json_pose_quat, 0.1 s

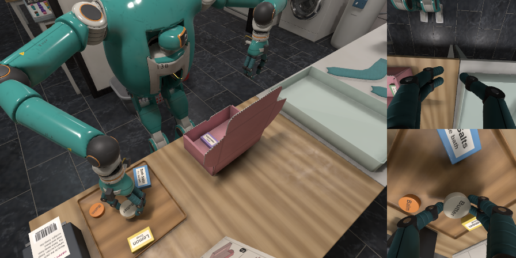R 518 -409 845, 12 -9 -99, 67 74 1, 44, tips 0 -22 144, 12 39 148, -12 39 148. L 352 276 934, 6 0 -100, 0 100 0, 29, tips 0 24 146, 12 -23 147, -12 -23 147. Base. Camera 850 -384 1480, -54 37 -75, 58 81 -2
{"right": {"position": [0.518, -0.409, 0.845], "rotation": [0.074, 0.357, 0.931, -0.021], "gripper": 0.044, "thumb": [0.000, -0.022, 0.144], "index": [0.012, 0.039, 0.148], "middle": [-0.012, 0.039, 0.148]}, "left": {"position": [0.352, 0.276, 0.934], "rotation": [0.032, -0.001, 0.999, 0.000], "gripper": 0.029, "thumb": [0.000, 0.024, 0.146], "index": [0.012, -0.023, 0.147], "middle": [-0.012, -0.023, 0.147]}, "base": [0.000, 0.000, 0.000]}

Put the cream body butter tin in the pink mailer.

{"right": {"position": [0.518, -0.394, 0.888], "rotation": [0.074, 0.347, 0.935, -0.020], "gripper": 0.028, "thumb": [0.000, -0.003, 0.136], "index": [0.012, 0.036, 0.148], "middle": [-0.012, 0.018, 0.144]}, "left": {"position": [0.352, 0.277, 0.934], "middle": [-0.012, -0.022, 0.147]}}
